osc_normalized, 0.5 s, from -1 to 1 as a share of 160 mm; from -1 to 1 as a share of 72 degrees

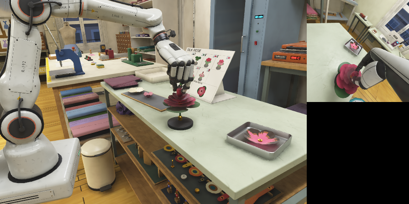R 629 69 166, -2 5 -100, 51 -86 -5, 9, tips 22 44 177, 22 86 178, 10 64 89, -15 61 80, -31 60 72. Base. Camera 364 -680 398, 19 92 -34, 97 -22 -6

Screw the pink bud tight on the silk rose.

[-0.004, 0.004, 0.000, -0.024, 0.024, -0.512, 0.88, -0.017, -0.069, 0.015, -0.009, 0.060, 0.011, 0.000, 0.000, 0.000, 0.000, 0.000, 0.000, 0.000, 0.000, 0.000, 0.000, 0.000, 0.000]
